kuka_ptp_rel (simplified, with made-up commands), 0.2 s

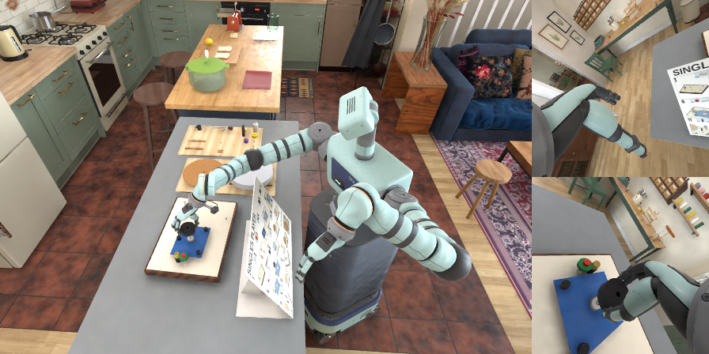R joints 82 29 -37 58 66 -95 66, 716 -135 135, 0 -1 -100, 100 -6 0, 50, tips 12 9 104, 20 71 105, 6 71 106. L joints 114 89 -62 99 129 -118 87, 496 333 390, 0 0 -100, -98 -20 0, 81, tips 13 10 103, 18 -89 104, 3 -90 105. Torso joints 211. Base. Camera 807 667 1089, -34 -65 -68, -89 45 1

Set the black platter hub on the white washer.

R: PTP_REL {A1 -0.28, A2 -0.15, A3 -0.17, A4 0.17, A5 -0.11, A6 -0.22, A7 0.22}
R: GRIP(34.7)
